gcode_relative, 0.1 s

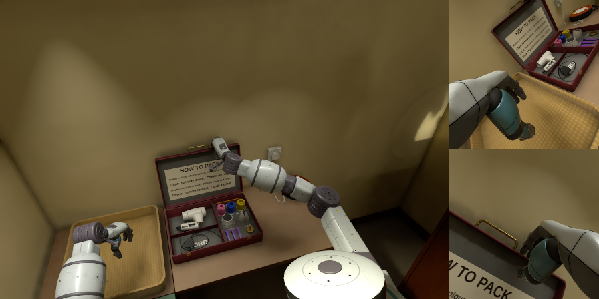R 1073 92 382, 71 1 -71, 71 2 71, 30, tips 21 33 153, 30 84 154, 6 84 154. L 701 613 225, 0 1 -100, -91 42 0, 66, tips 22 -15 154, 30 -101 155, 5 -101 154. Base. Camera -149 355 1249, 80 -20 -57, -27 -96 -3

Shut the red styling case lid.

T1 G91 G1 X-0.8 Y-0.3 Z-1.4 A0.0 B0.0 C0.0 S29.2
